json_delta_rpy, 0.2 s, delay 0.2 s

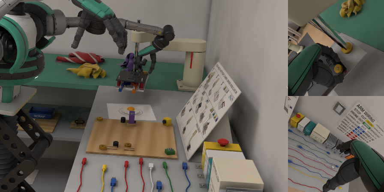R 394 -472 456, 0 0 -100, 100 0 0, 96, tips 15 -12 123, 21 106 124, 4 106 125, -13 107 122, -28 104 102. L 470 556 134, 1 0 -100, 95 -32 1, 32, tips 15 -23 124, 24 -70 125, 7 -70 125, -10 -40 66, -22 -39 59. Base. Camera 566 -1638 713, -4 95 -31, 99 7 8

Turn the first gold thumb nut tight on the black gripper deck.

{"left": {"position": {"x": 0.8, "y": 1.3, "z": 0.7}, "grip": 0.33, "index": {"index_x": -0.3, "index_y": 1.3, "index_z": 0.0}, "middle": {"middle_x": 0.0, "middle_y": 1.6, "middle_z": 0.0}}}
